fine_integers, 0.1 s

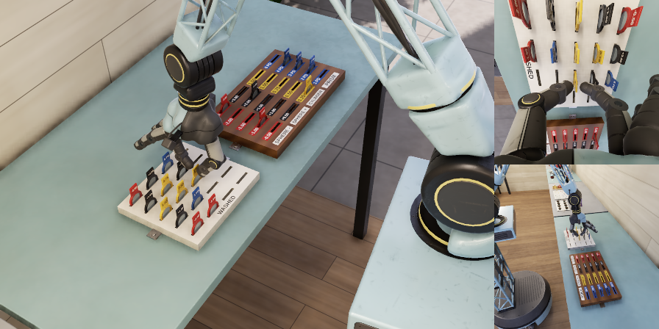R 605 -99 70, 11 -2 -99, 98 -14 11, 11, tips 0 -19 176, 30 125 157, 0 16 178, -30 125 157. Camera 69 738 996, 32 -65 -69, -91 -41 -4
60454,-9935,6968,23084,20028,1032,1132,0,-1852,17571,3034,12451,15666,0,1611,17782,-3034,12453,15696

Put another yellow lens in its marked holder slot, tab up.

60414,-10032,6969,23083,20031,1043,792,0,-1552,17571,3034,12409,15705,0,1311,17782,-3034,12422,15735
